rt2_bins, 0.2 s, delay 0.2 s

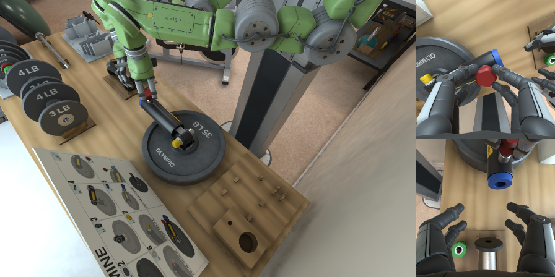R 437 -231 94, -2 53 -85, 98 19 9, 76, tips 18 -46 147, 18 46 147, -18 46 147, -18 -46 147. L 453 -106 141, -2 1 -100, -29 -96 0, 22, tips 19 18 147, 18 -20 147, -18 -20 147, -18 21 147. Base. Camera 596 405 653, -35 -41 -84, -82 56 7

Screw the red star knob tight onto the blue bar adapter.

0 128 128 128 128 128 128 101 128 128 128 128 128 128 128 128 128 128 128 128 128 128 128 127 129 46 251 127 122 123 128 136 121 128 136 121 128 120 121 128 128 128
